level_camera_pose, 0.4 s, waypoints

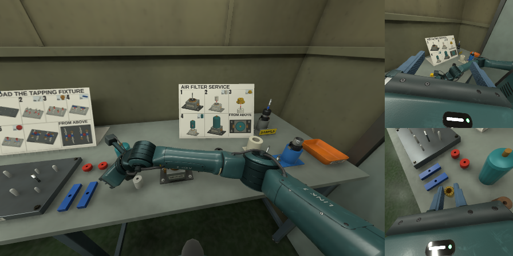R -285 371 282, -76 62 19, 24 -1 97, 24. L -278 62 160, 67 7 74, 73 12 -68, 110. Base. Head 0 33. Camera 447, 0 54 84, 100 0 0
R429593320424562519524499597024 L430516290567507574573512432110 B500500500 E500500

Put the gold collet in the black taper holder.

R463579327431562538548500588000 L431516290
